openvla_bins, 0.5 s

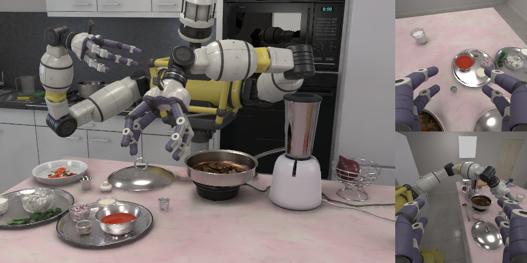R -314 -300 1742, 89 37 -26, -36 25 -90, 202, tips 29 -117 235, 29 116 235, -29 116 235, -29 -116 235. L -144 48 1301, -26 87 -43, -91 -7 40, 129, tips 29 78 235, 29 -77 235, -29 -77 235, -29 77 235. Camera 600, 1 -96 -27

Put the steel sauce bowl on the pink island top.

128 128 128 128 128 128 255 128 128 128 128 128 128 128 128 128 128 128 128 88 184 82 149 108 123 164 128 128 128 128 128 128 128 128 128 128 128 128
